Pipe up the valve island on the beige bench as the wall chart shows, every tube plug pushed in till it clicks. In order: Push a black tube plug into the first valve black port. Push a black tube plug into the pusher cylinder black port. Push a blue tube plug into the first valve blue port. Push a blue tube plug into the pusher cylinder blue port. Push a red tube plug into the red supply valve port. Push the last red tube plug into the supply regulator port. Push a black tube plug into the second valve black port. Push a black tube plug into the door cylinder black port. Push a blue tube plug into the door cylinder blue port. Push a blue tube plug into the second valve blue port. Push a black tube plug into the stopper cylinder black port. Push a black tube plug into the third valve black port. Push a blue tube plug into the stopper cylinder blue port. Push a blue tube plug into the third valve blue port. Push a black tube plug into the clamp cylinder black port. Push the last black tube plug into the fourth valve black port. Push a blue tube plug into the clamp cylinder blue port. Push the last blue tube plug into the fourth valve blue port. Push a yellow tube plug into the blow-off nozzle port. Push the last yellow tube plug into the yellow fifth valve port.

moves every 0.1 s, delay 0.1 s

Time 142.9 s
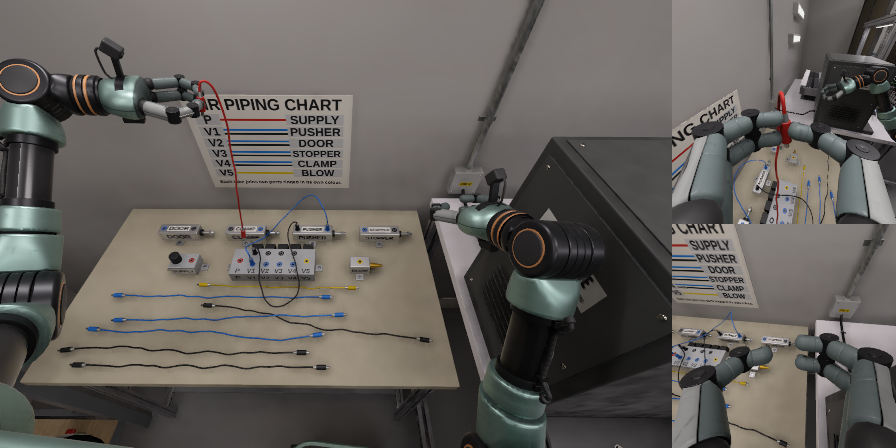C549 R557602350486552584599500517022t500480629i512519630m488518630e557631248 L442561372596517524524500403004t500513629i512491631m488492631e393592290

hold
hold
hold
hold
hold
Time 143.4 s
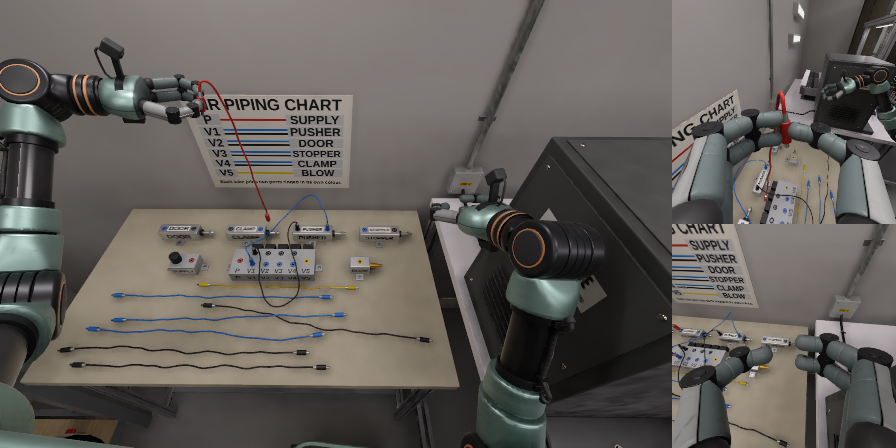C549 R557602350486552584599500517022t500480629i512519630m488518630e557631248 L442561372596517524524500403004t500513629i512491631m488492631e393592290

hold
hold
hold
L508499493500501500500
L515500486500503499500
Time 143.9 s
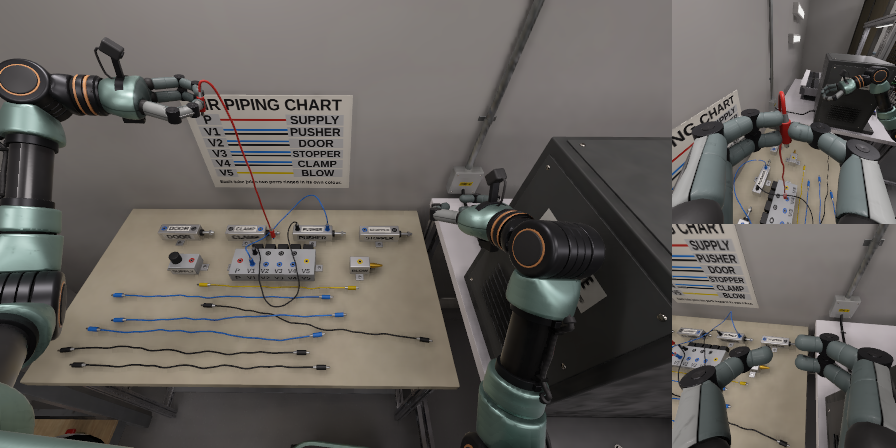C549 R557602350486552584599500517022t500480629i512519630m488518630e557631248 L443561372596517524524500403004t500513629i512491631m488492631e393593290

L524501480501505499500
L531502475501506499500
L540504469500507498500
L548506466500509498500
L553507466501510497500
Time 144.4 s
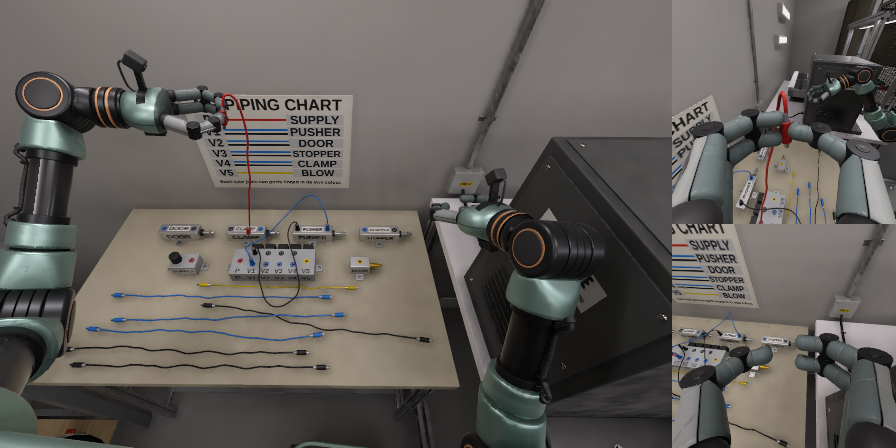C549 R557602350486552584599500517022t500480629i512519630m488518630e557631248 L459563359598514514514500401004t500513629i512491631m488492631e398602286

L553508470501510498500t500486492i500512493m500513493
L556511473500510498500t500487492m500512493
L557513478500509498500t500486492m500513493
L557516482500509499500t500485490i500514492m500514492
L555519485500508500500t500483489i500515491m500515491
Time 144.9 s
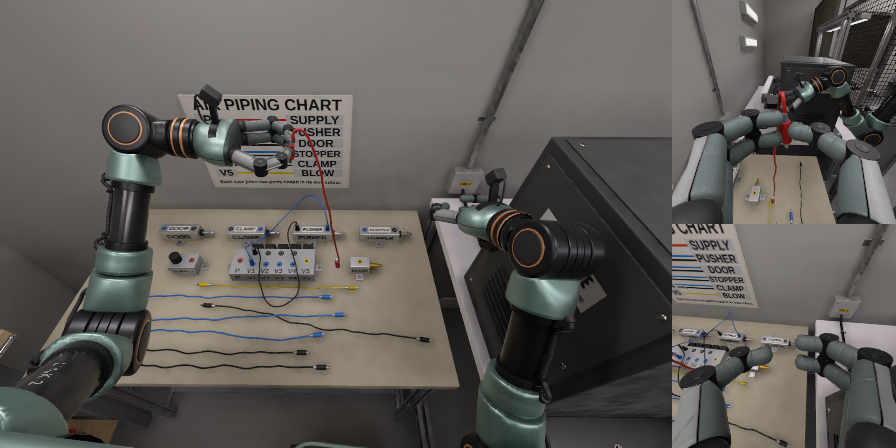C549 R557602350486552584599500517022t500480629i512519630m488518630e557631248 L489570345599510496496500400004t500512629i512491631m488492631e425616287

L552523488500507500500
L546525490500506500500
L538523492500505500500
L530521494500504500500
L521516497500503500500
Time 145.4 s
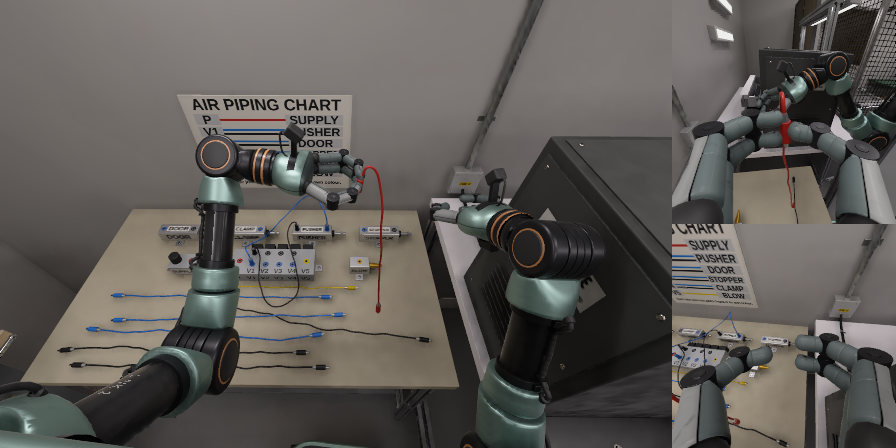C549 R556602350486552584599500517022t500480629i512519630m488518630e557631248 L514582339598509484484500401003t500512629i512491631m488492631e452621282

L514513498
L506515498t500484489i500514491
L501520498t500488492i500511493m500512493
L499524499
L498527499
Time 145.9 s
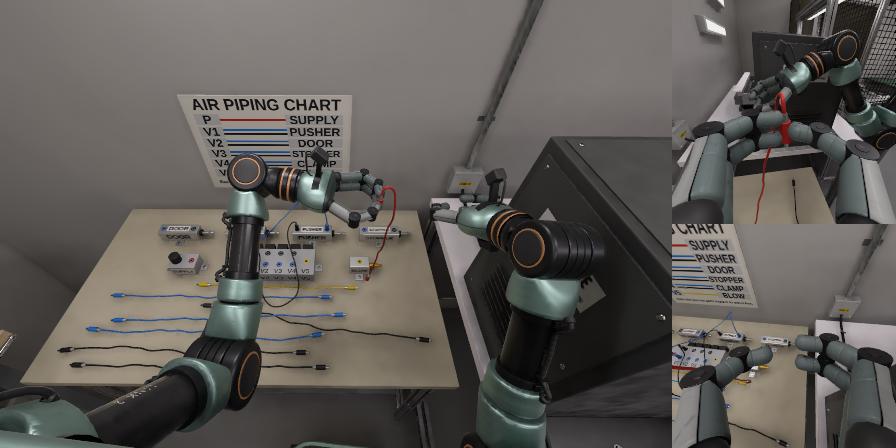C549 R556602350486552584599500517022t500480629i512519630m488518630e557631248 L520593339598509482482500402004t500512629i512491631m488492631e456623277

L495527499
L491528500
L484528503
L477528507
L472530509
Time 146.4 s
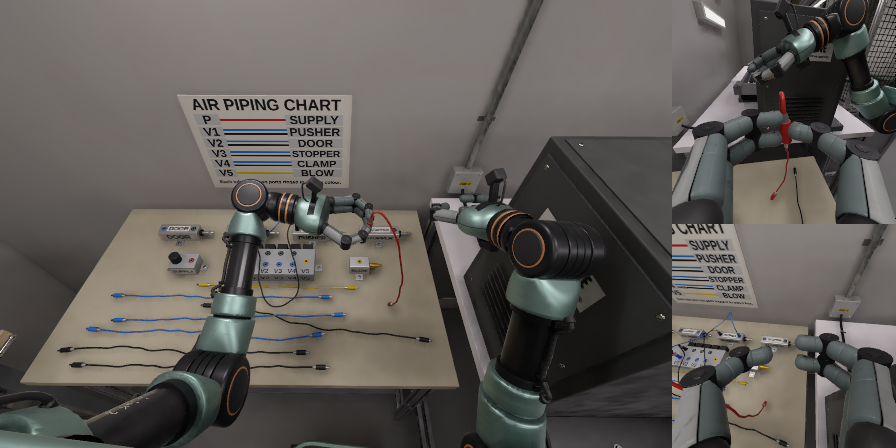C549 R556602350486552584599500517022t500480629i512519630m488518630e557631248 L514609340598509482482500402004t500512629i512491631m488492631e448625274

L469534510
L470532510
L471531509
L476526507
L481521506
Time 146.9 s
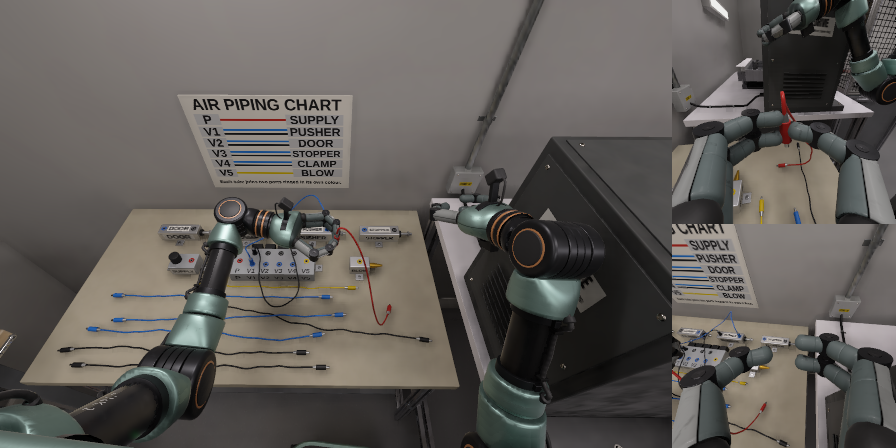C549 R557602350486552584599500517022t500480629i512519630m488518630e557631248 L498626346598509482482500402004t500512629i512491631m488492631e436624277

L486515505
L491510502
L495505500
L498501499
hold
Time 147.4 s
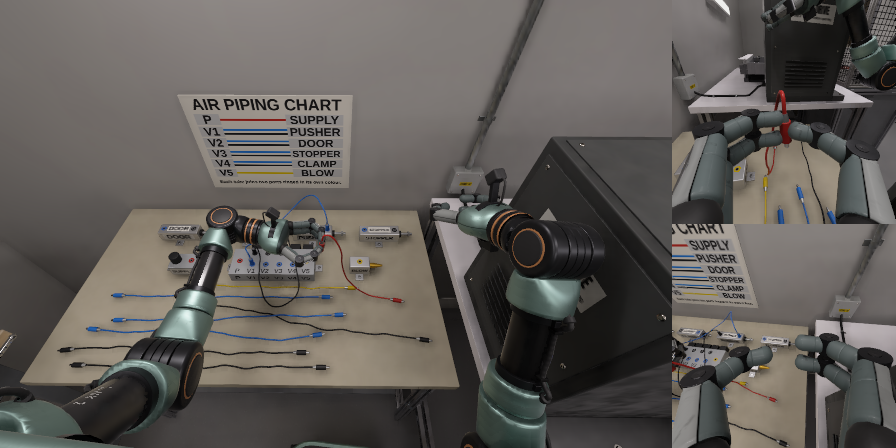C549 R557602350486552584599500517022t500480629i512519630m488518630e557631248 L493633348598509482482500402004t500512629i512491631m488492631e433623279

hold
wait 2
L500499499
hold
hold
L503505494501497504500
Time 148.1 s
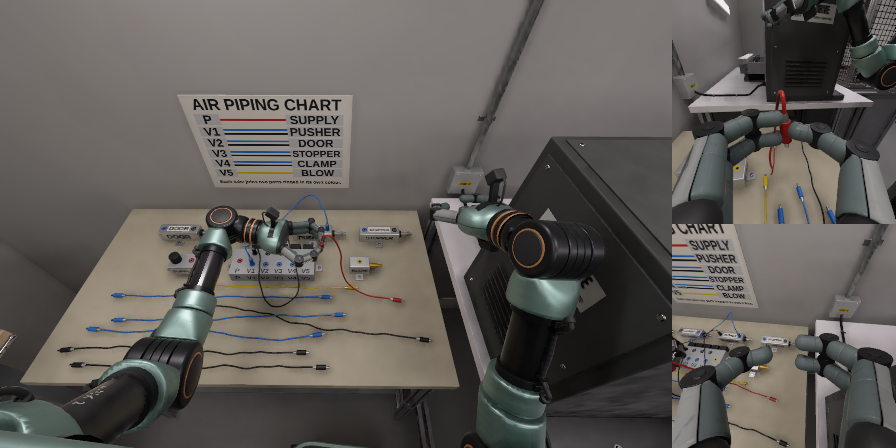C549 R557602350486552584599500517022t500480629i512519630m488518630e557631248 L493633348598509482482500402004t500512629i512491631m488492631e433623279

L506512489501493509500
L510519482501488515500
L514523478502485519500
L514523478501485518500
L512521481500487517500
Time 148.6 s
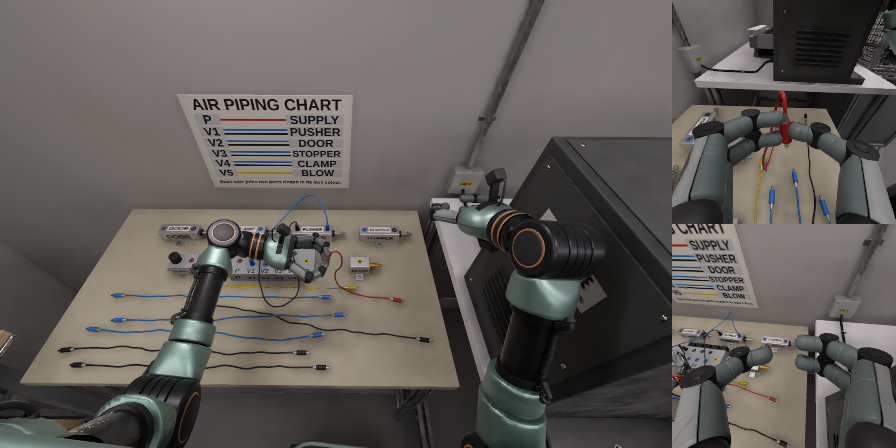C549 R557602350486552584599500517022t500480629i512519630m488518630e557631248 L497643341594533501501500400004t500512629i512491631m488492631e436631259

L510517485499490514500
L507512490499493509500
L503506495499496504500
L501501498500499502500
hold
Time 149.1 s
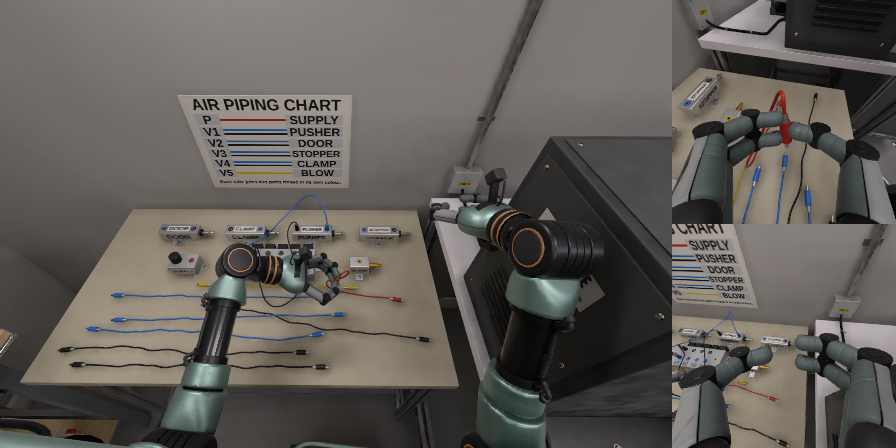C549 R557602350486552584599500517022t500480629i512519630m488518630e557631249 L501651336586550514516500401004t500513629i512491631m488492631e443633249

L499499499500500500500
hold
B501501501
B507506505
B518516512
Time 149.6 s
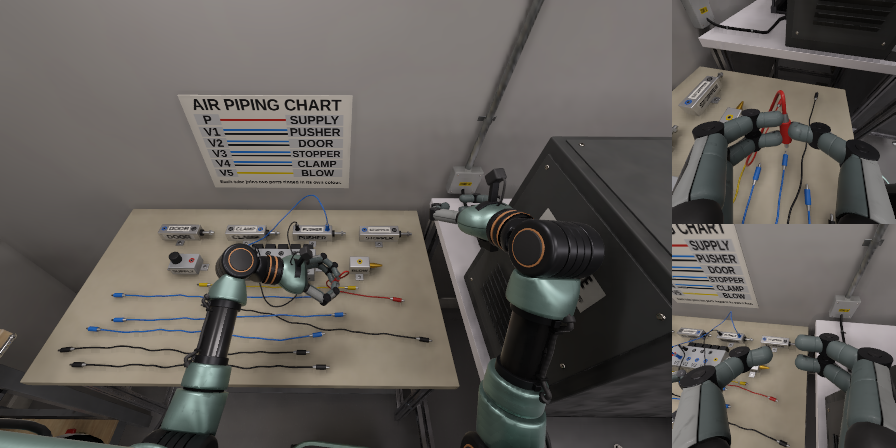C549 R556602350486551585599500517022t500480629i512519630m488518630e556631250 L500651336585550514516500401004t500513629i512491631m488492631e442633250

B529526519
B535531524
B536532525
B530526520
B517515512
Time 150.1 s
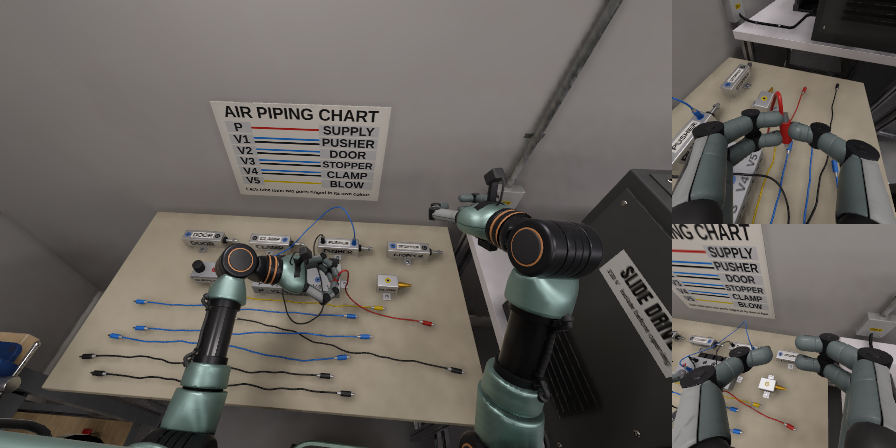C549 R557603349486553584599500517022t500480629i512519630m488518630e559631246 L501652335586550513516499401004t500513629i512491631m488492631e445633247

hold
hold
hold
hold
L497502505
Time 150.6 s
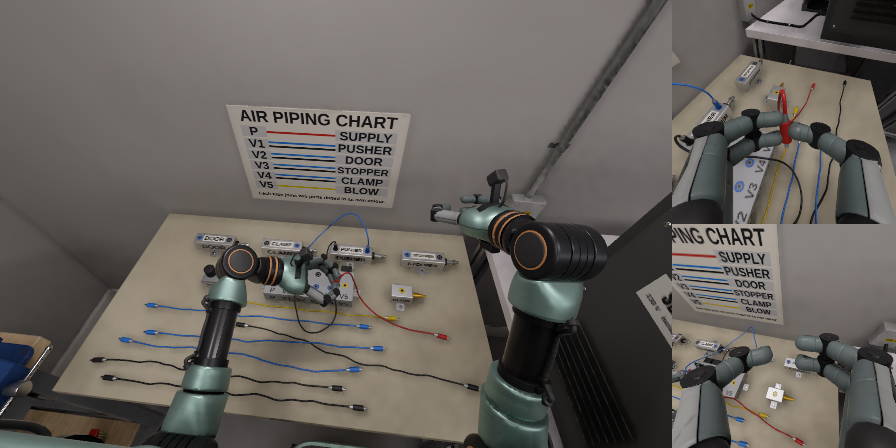C549 R556602350486551585599500517022t500480629i512519630m488518630e556631250 L500650336585550514516501401004t500513629i512491631m488492631e442633251

hold
hold
hold
hold
hold
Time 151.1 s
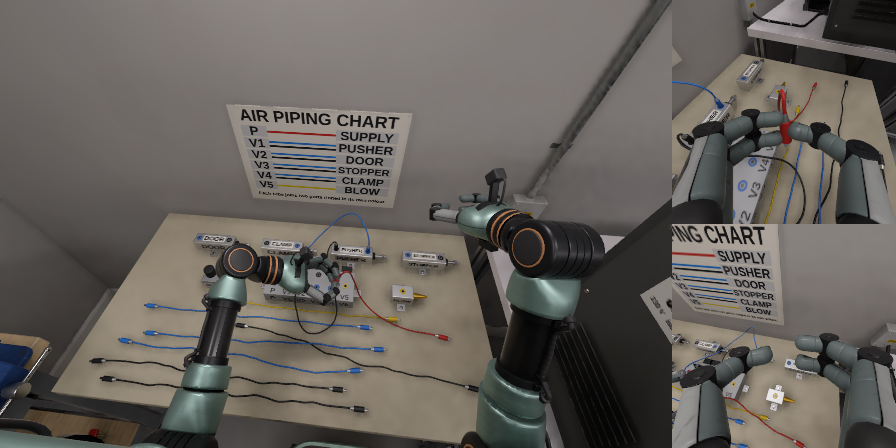C549 R557602350486552584599500517022t500480629i512519630m488518630e557631248 L501651336586550514516500401004t500513629i512491631m488492631e443633249

hold
hold
hold
hold
R499509493498495499500
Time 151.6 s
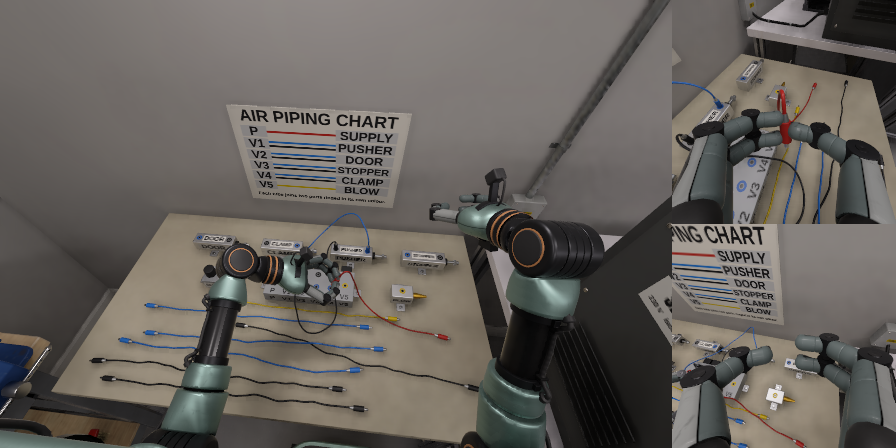C549 R557602350486552584599500517022t500480629i512519630m488518630e557631248 L501651336586550514516500401004t500513629i512491631m488492631e443633249

R497522490494488499500
R499537489490482497500
R502548490487479495500
R504555493484478493500
R506555496483478492500
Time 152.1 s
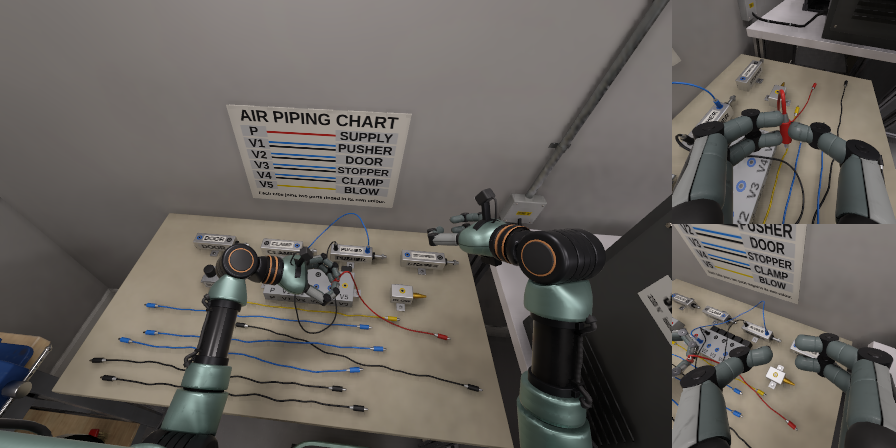C549 R556621345468567567590499544022t500480629i512519630m488518630e577630244 L501651336586550514516500401004t500513629i512491631m488492631e443633249

R507552495484480490500
R508550492485480488500
R508548486485480486500
R508543481486480485500
R508540475487480484500
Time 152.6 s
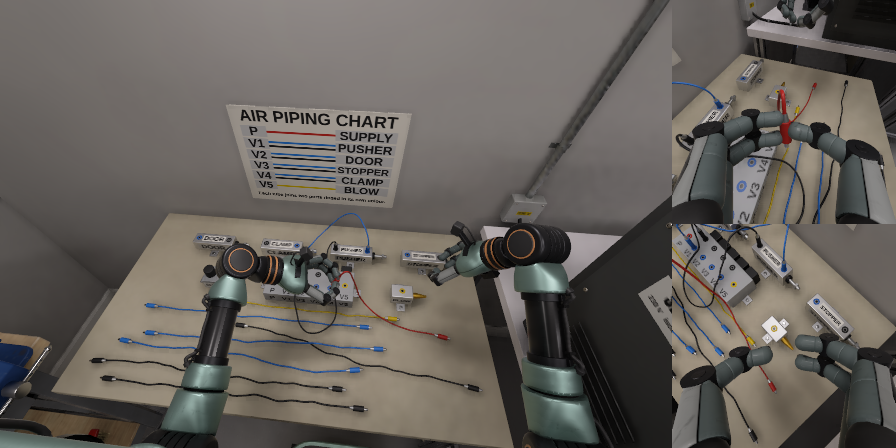C549 R561653338467591526563500578022t500480629i512519630m488518630e575629249 L501651336585550514516500401004t500513629i512491631m488492631e443633249

R509538470489480483500
R508538467490481482500
R508540467491482482500
R506540472494485485500
R504538479496489488500
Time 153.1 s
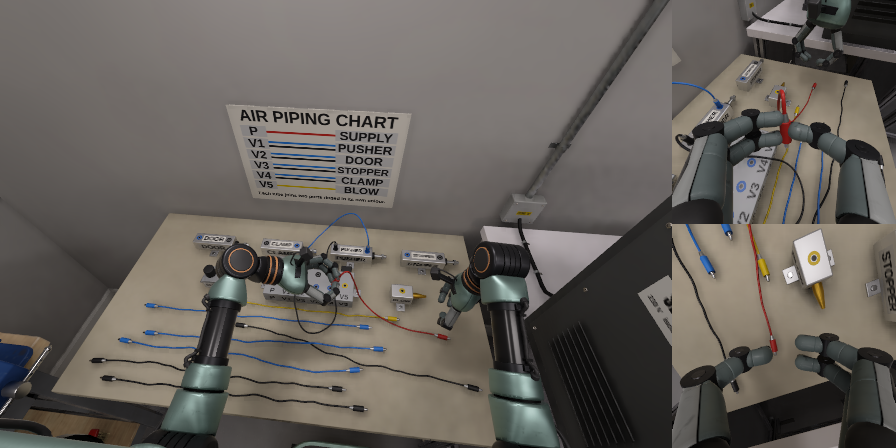C549 R566673323490599503535500594022t500480629i512519630m488518630e563632243 L501651336586550514516500401004t500513629i512491631m488492631e443633249

R503533487498493492500
R502524494
R500512498500499499500
R500503499
hold
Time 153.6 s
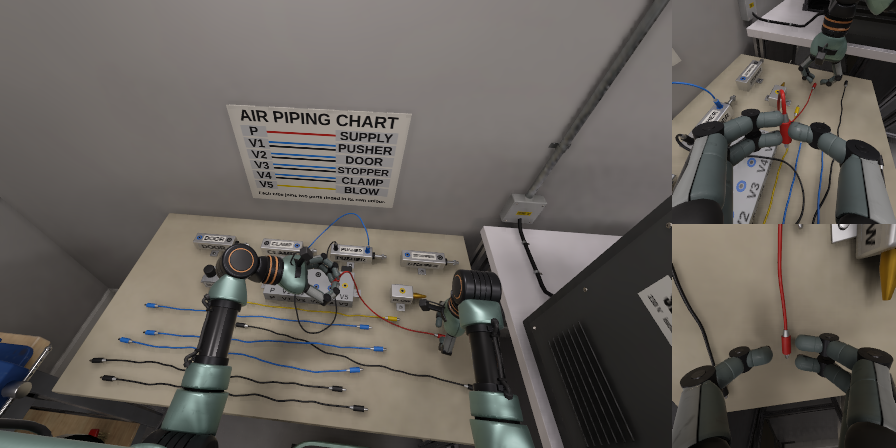C549 R567687318500600500526500597022t500480629i512519630m488518630e559633239 L501651336586550514516500401004t500513629i512491631m488492631e443633249

hold
hold
hold
R501499500
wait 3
R500505499500501500500
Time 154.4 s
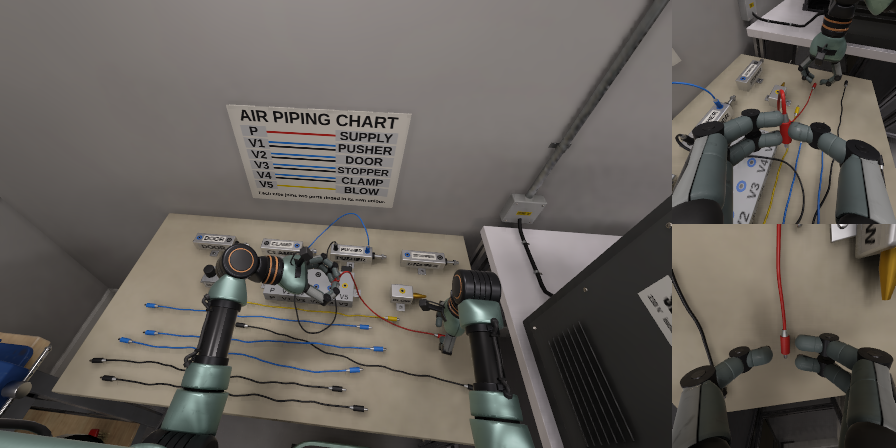C549 R567687318500600500526500597022t500480629i512519630m488518630e560633239 L501651336586550514516500401004t500513629i512491631m488492631e443633249

R499511499500502500500
R499513499
R500512499
R500511498
R500509499
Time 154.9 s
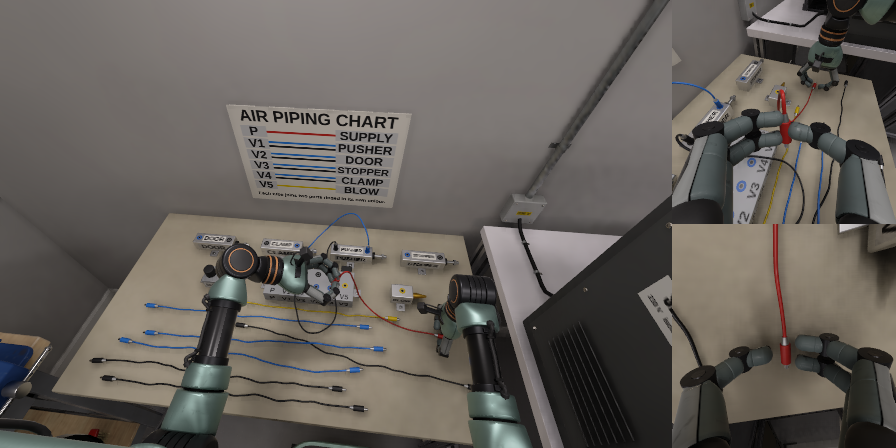C549 R567693318500600500528500596022t500480629i512519630m488518630e560633239 L501651336586550514516500401004t500513629i512491631m488492631e443633249

hold
R500502499
hold
Rm500501501
Rt500503501i500497501m500497501
Rt500504501i500496501m500496501
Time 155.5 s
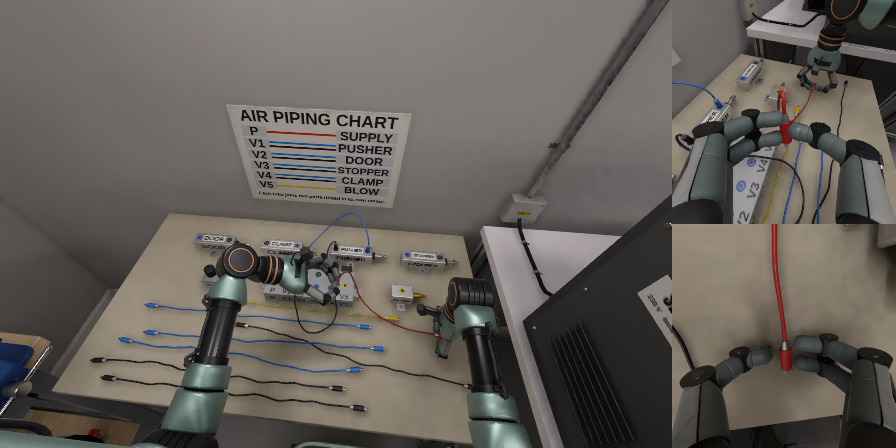C549 R567694319500600500528500596020t500481629i512518630m488518630e560633240 L501651336586550514516500401004t500513629i512491631m488492631e444633250

Ri500496501
Rt500504500i500495500m500495500
Ri500495500m500495500
Rt500503500i500495500
Rt500503501i500496501m500496501
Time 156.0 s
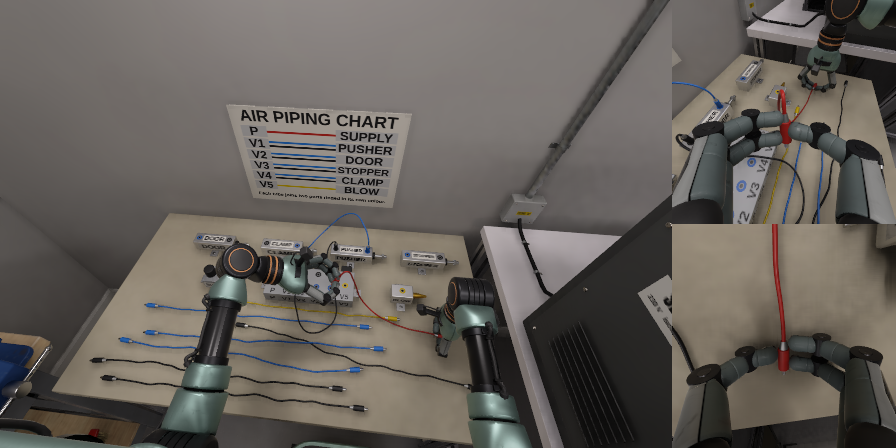C549 R567694319500600500528500596008t500486629i512511630m488511630e560633240 L501651336586550514516500401004t500513629i512491631m488492631e443633249

Rt500498501i500496501m500501501
Rt500504497i500497498m500496498
R499503498500500500500t500512492i500490494m500490494
R499500498t500517489i500487492m500486492 L499499500
R497488498500500501500 L491498504500498498500
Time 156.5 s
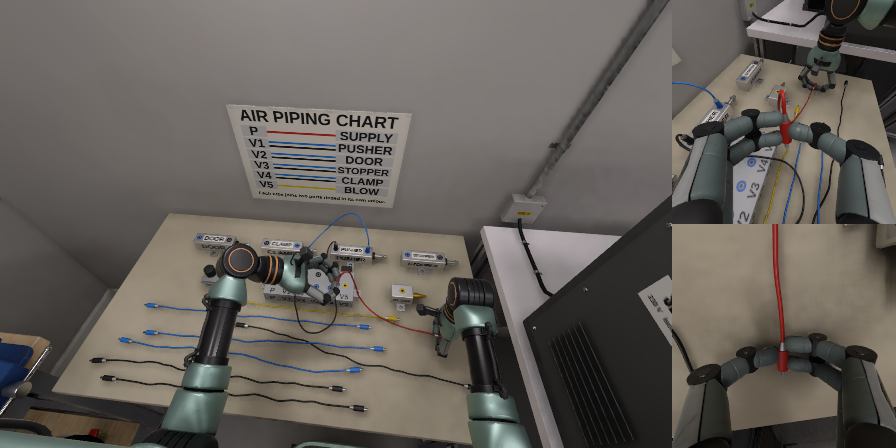C549 R567694319500600500528500596004t500488628i512508629m488510629e560633239 L501651336586550514516500401004t500513629i512491631m488492631e443633249

R495472500501500503500 L480497509501496496500
R489455502503501510500t500515491m500486493 L468497514502495493500
R484444502505502517500 L459498518502493491500
R482439502507504522500i500487493 L456498520502492491500
R480441501508505525500 L458500520503492491500t500486491i500513492m500513492
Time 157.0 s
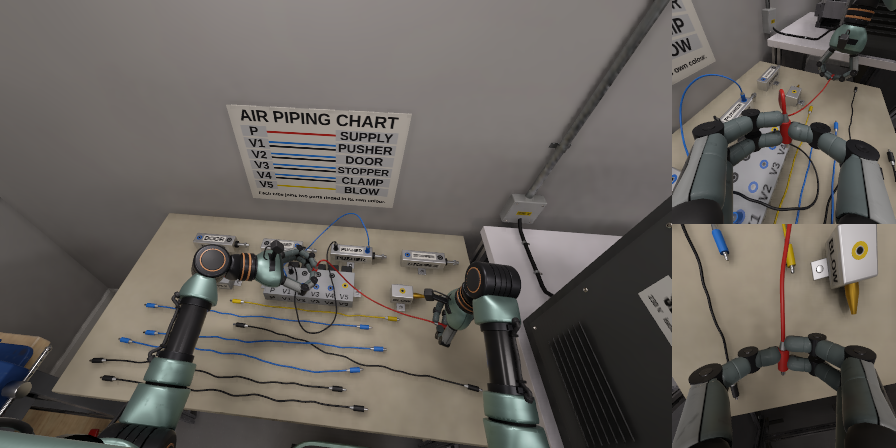C549 R561670320478597508531499595004t500488628i512508630m488510630e568633238 L483650345589538524526500403004t500513629i512491631m488492631e424631251

R473445503509504527500 L458503520503492491500t500486492i500512493m500512493
R464453506509501527500t500516490m500485491 L458507520503492491500t500486491i500513492m500513492
R453472511508497526500 L463517518503493492500t500484490i500514491m500514491
R445487516508494525500 L468527515503494494500i500514492m500514492
R447498519508497523500 L479534510502495496500t500486492i500512493m500512493
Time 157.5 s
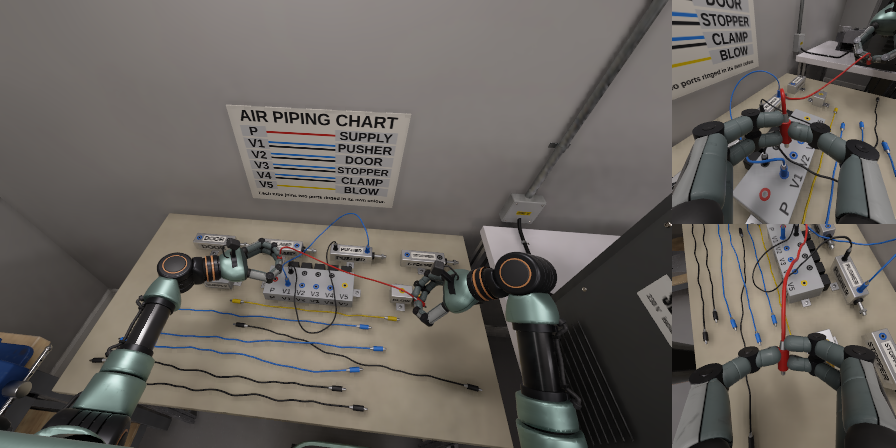C549 R537650325436574521530500595003t500489628i512508630m488510630e570633238 L462657356590523538539500408003t500512629i512491631m488492631e412626256

R455502520507501522500 L490535505501497498500t500488492i500511493
R466503516506504519500 L498529500501499499500t500486491i500513492m500513492
R479502511505505513500 L501519499i500512493
R490501505503503507500 L501510498t500487492m500512493
R498500501
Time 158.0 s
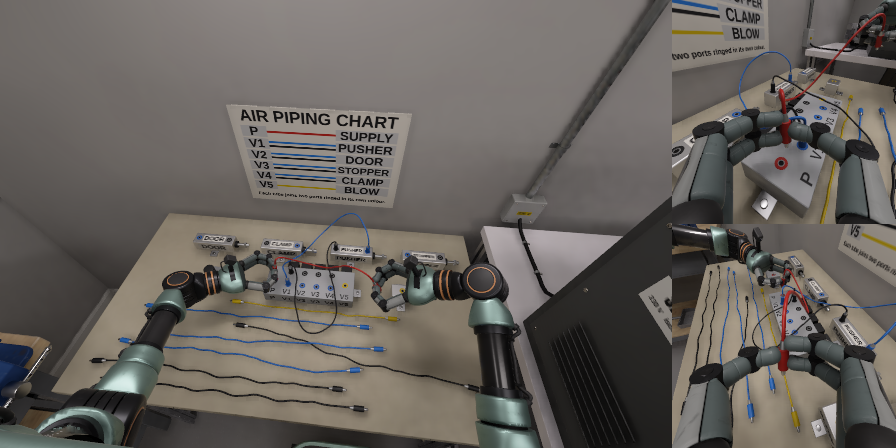C549 R521651333419550530535500594003t500489628i512508630m488510630e561633237 L459671357589520540541500409004t500512629i512491631m488492631e416626261

hold
hold
L499509502
L498518504
R500500499 L499515503
L500509500
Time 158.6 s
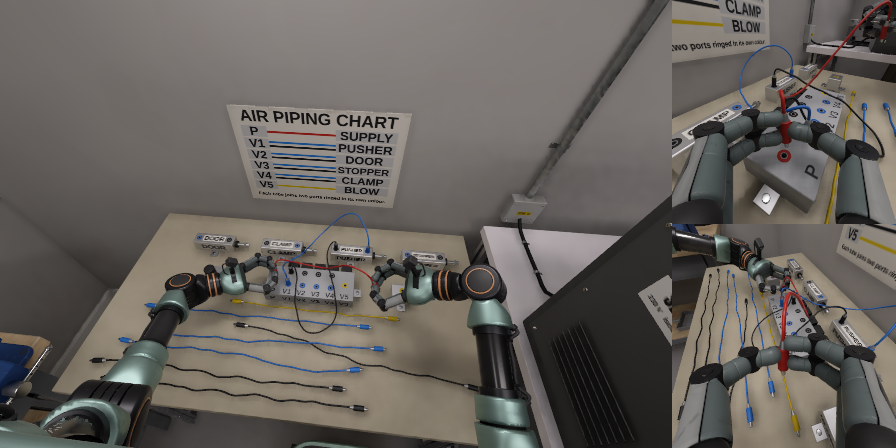C549 R521651334419550530535500594003t500489628i512508630m488510630e561633237 L458676358589520540541500409004t500512629i512491631m488492631e418625266

L500505499
L500503498
L498503496
L496504495t500485490i500514491m500514491
L494505493t500483488i500515490m500515490
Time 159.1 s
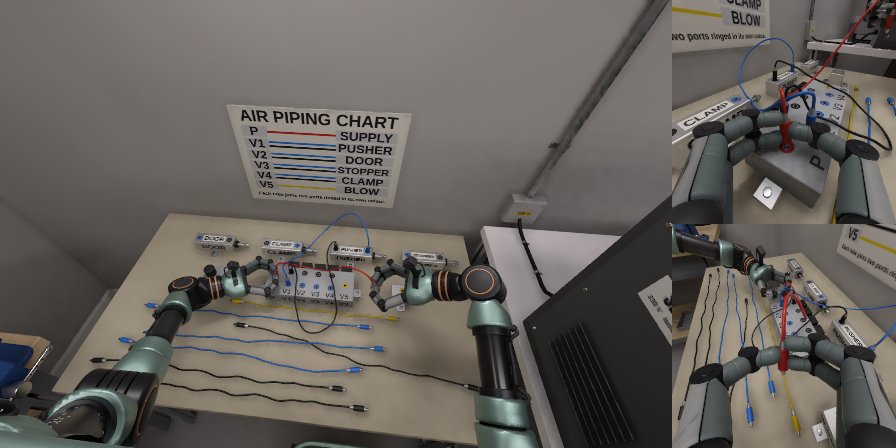C549 R520651333419550530535500594003t500489628i512508630m488510630e560633237 L458678358589520540541500409004t500512629i512491631m488492632e418625268

L494505492i500516490m500516490
L495505493499500501500t500482488
hold
hold
L496506494
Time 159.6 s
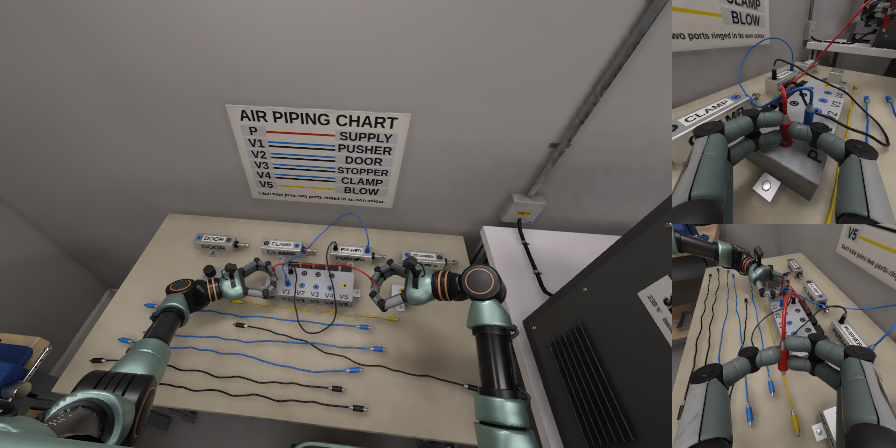C549 R520651333419550530535500594003t500489628i512508630m488510630e560633237 L457679357589520540541501409003t500512630i512491631m488491632e417625267

L496508493
L497510493
L497511493m500518488
L498512494
L499511494
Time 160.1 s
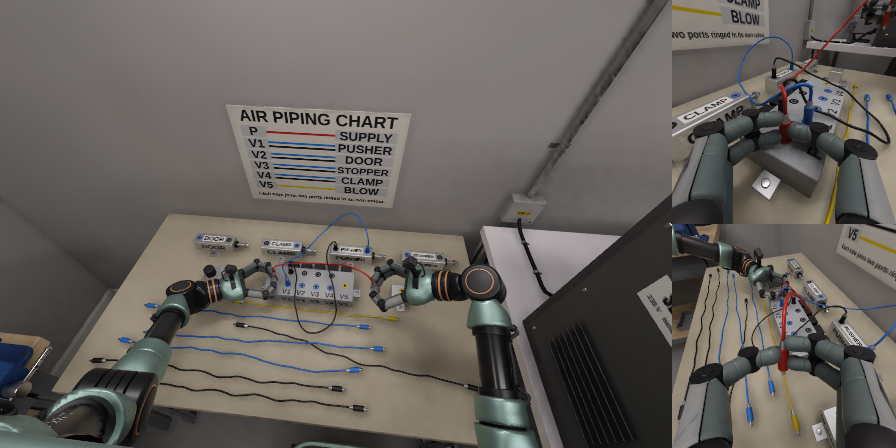C549 R520651334419550530535500594003t500489628i512508630m488510630e560633238 L457680357590519540541501409003t500512630i512491631m488491632e418625269

L499511494
hold
hold
L499505496499500501500t500484488i500514492m500516490
L500501498t500492494i500506496m500507494
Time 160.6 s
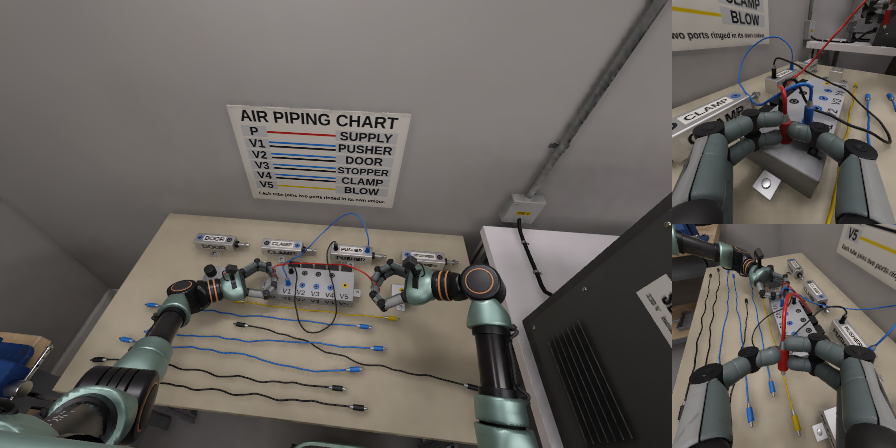C549 R520651334419550530535500594003t500489628i512508630m488510630e560633238 L457680358589520540541502409003t500512630i512491631m488491632e418625269

L500500499499500500500t500501498i500496499m500497497
Lt500505499i500493499m500493498
Lt500505500i500492500m500492499
L500499498t500505500i500493500m500492500
L500496499t500502500i500498500m500494501
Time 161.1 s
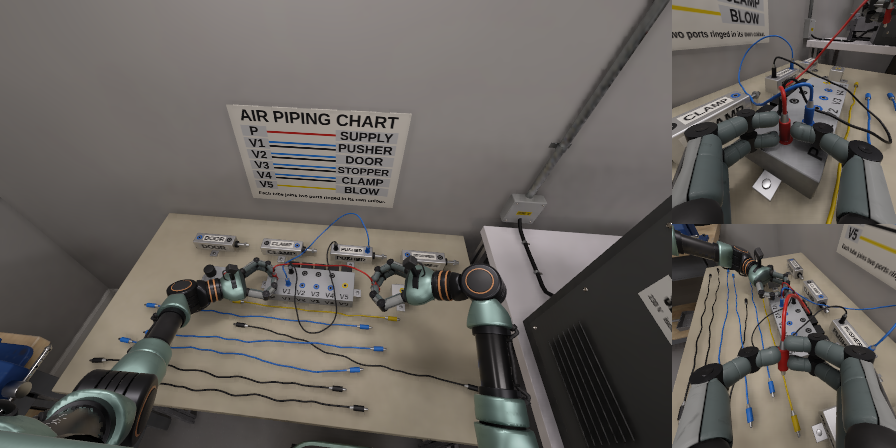C549 R521651334419550530535500594003t500489628i512508630m488510630e560633238 L457680357589520540541502409014t500517630i512485630m488486630e418625267

L499492499m500495501
L500493499t500499500m500499501
Lm500502500
Lm500503500
hold
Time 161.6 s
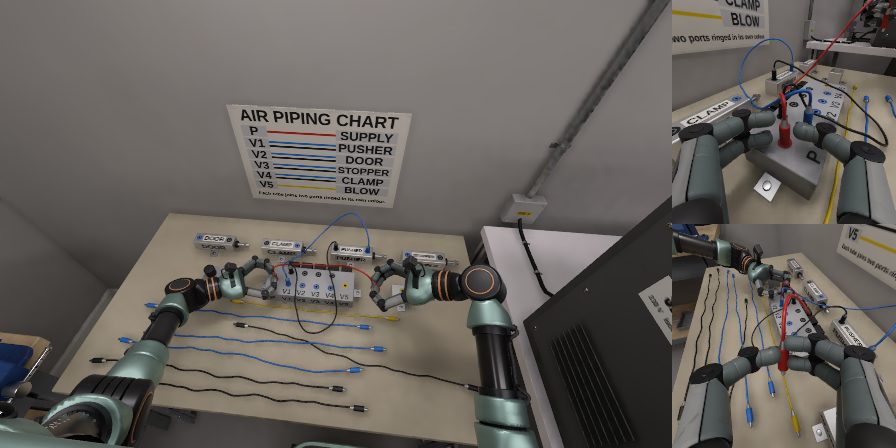C549 R521651333419550530535500594003t500489628i512508630m488510630e561633237 L457678357589520540541501409016t500517629i512484630m488483630e417626266

Lt500496500i500504500m500504500
Lm500505500
Lt500496500i500504500
Lt500497500i500504500m500505500
Lt500497500i500504500m500505500
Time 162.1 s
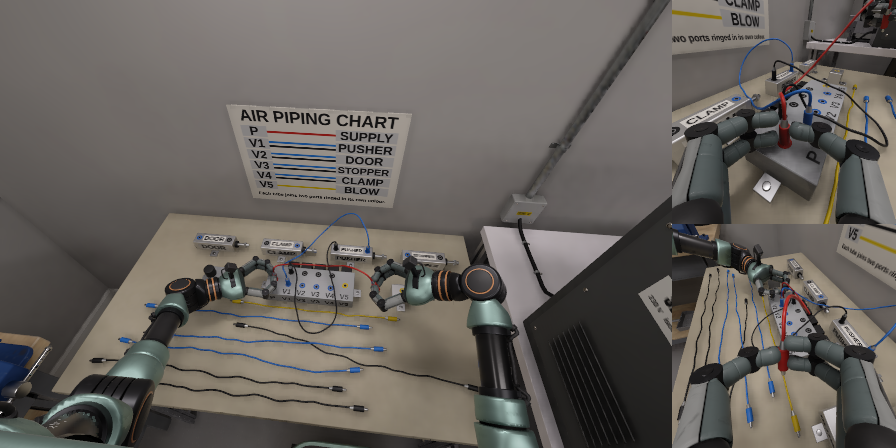C549 R521651333419550530535500594003t500489628i512508630m488510630e561633237 L457678357589520540541501409007t500513630i512489630m488489630e417626266

Lt500502500i500504500m500505500
Li500504501m500500499
Li500504500m500500499
Lt500499499i500502500m500501499
Lt500496498i500501498m500503499
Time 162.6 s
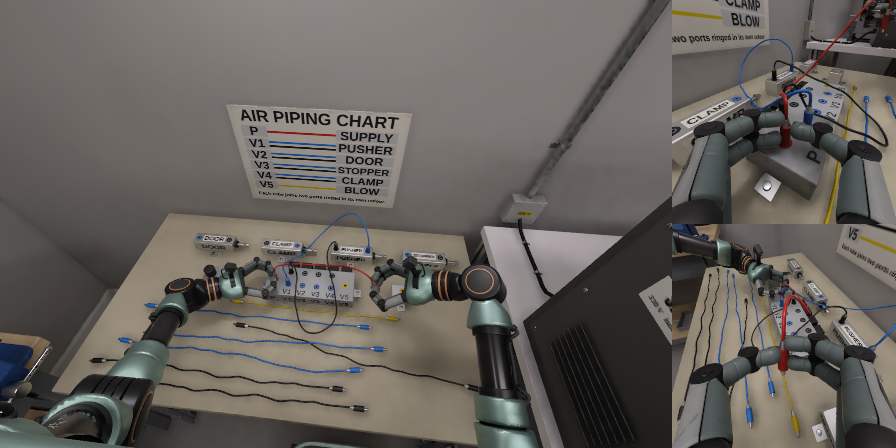C549 R521651333419550530535500594003t500489628i512508630m488510630e561633237 L457678357589520540541501409006t500515629i512493631m488490630e417625266

hold
Lt500496499i500501499m500503499
Lt500496498i500502499m500504499
Lt500495498
Li500503499m500505498
Lt500494497i500504498m500506497
hold
L501500499t500493497i500505498m500507497
L501502499t500492496
Li500506497m500508496
Lt500491495
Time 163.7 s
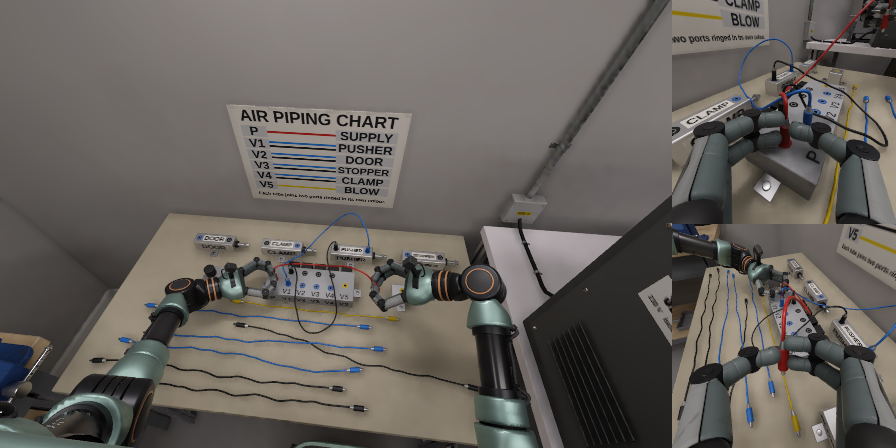C549 R521651334419550530535500594003t500489628i512508630m488510630e561633238 L457678357589520540541502409004t500513630i512492631m488490631e418625266

Li500507496m500509495
Lt500490494
L500502499m500510495
L500504499
L500506498t500489493i500508495
L500508498t500488493i500509495m500511494
L501509499
